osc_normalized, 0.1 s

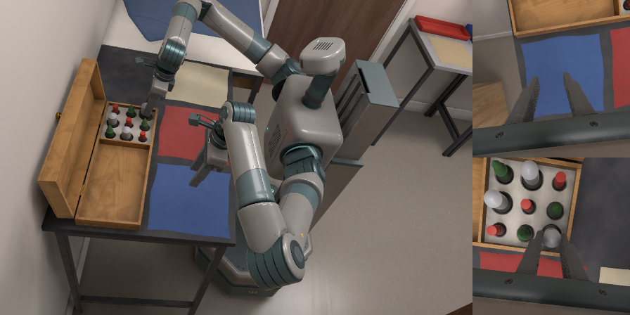R 575 -69 63, 24 0 -97, 0 -100 0, 29. L 409 277 179, 24 0 -97, 0 -100 0, 44. Base. Camera 510 915 1054, -19 -62 -76, -97 2 23

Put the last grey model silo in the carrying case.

[-0.006, 0.001, -0.001, 0.001, 0.035, 0.000, 0.60, 0.000, 0.000, 0.000, 0.000, 0.000, 0.000, 0.31, 0.000, 0.000, 0.000]
